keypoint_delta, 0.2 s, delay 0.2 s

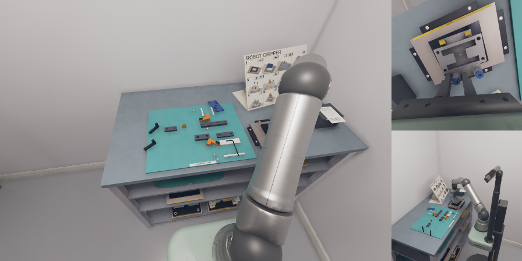R 438 565 600, 0 100 0, -99 0 13, 24. Base. Head -9 49. Camera 660, 0 75 66, 100 0 0

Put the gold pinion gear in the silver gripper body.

R497479500496501501505501499 B500500500 E499500
